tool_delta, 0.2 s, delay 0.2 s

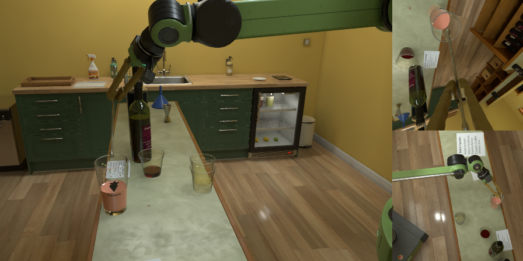R -206 195 814, -57 71 42, -75 -25 -61, 4. Camera 515, 0 34 94, 100 -1 0

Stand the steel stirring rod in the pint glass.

R555488547500500500496
